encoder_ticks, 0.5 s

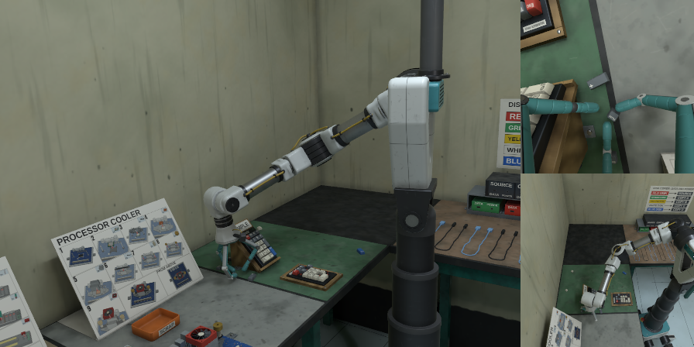R joints 60 12 -91 65 69 -81 19, 577 -55 -12, -14 -10 -99, 78 60 -17, 31, tips 0 -22 167, 19 11 167, -19 11 167. Torso joints 505. Base. Camera -156 1266 724, 42 -88 -24, -91 -42 -6
2734,2186,1017,2791,2829,1121,2266,31,0,-22,167,19,11,167,-19,11,167,505,0,0,2048

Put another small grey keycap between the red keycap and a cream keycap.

2733,2183,1017,2786,2829,1123,2264,15,0,-15,167,11,6,167,-11,7,167,505,0,0,2048
